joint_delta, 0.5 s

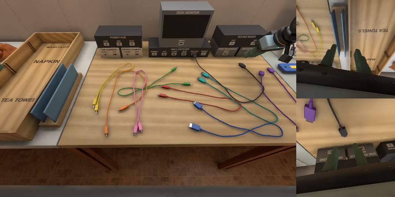R joints 118 45 -84 42 94 -62 -15, 740 -490 75, 49 9 -87, -18 98 0, 37. L joints 139 76 -78 114 99 -100 24, 460 391 234, 25 -7 -97, 26 97 0, 45. Torso joints 336. Base. Head 0 53. Camera 211 0 428, 60 0 -80, 0 -100 0

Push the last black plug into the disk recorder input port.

R482496513482515505449500 L500499500500500500500500 B500500500 E500499
